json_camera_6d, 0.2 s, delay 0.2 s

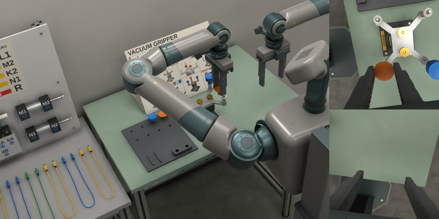R 438 -127 1829, 11 74 67, 89 -37 27, 84. L 220 -82 1780, 11 74 67, -46 -56 69, 39. Base. Camera 1355, -11 -74 -67
{"right": {"position": [0.438, -0.127, 1.829], "rotation": [-0.448, -0.563, 0.695, 0.888, -0.373, 0.270], "gripper": 0.084}, "left": {"position": [0.220, -0.082, 1.780], "rotation": [-0.882, 0.379, -0.279, -0.458, -0.559, 0.691], "gripper": 0.039}, "base": [0.000, 0.000, 0.000]}

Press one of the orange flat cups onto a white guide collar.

{"right": {"position": [0.438, -0.127, 1.829], "rotation": [-0.448, -0.563, 0.695, 0.888, -0.374, 0.269], "gripper": 0.084}, "left": {"position": [0.238, -0.079, 1.794], "rotation": [-0.882, 0.383, -0.276, -0.459, -0.560, 0.690], "gripper": 0.000}, "base": [0.000, 0.000, 0.000]}
